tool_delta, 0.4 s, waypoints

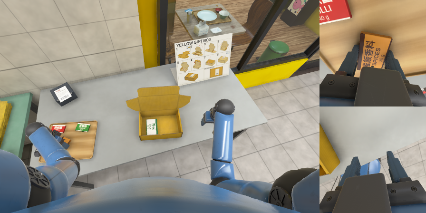R 274 776 357, 0 99 14, 100 0 -1, 60. L -577 887 268, 0 100 0, 93 0 -36, 57. Base. Camera 1683, 0 86 51, 100 0 0

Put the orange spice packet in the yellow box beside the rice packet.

R500500500 L500501493500500500497 B500500500
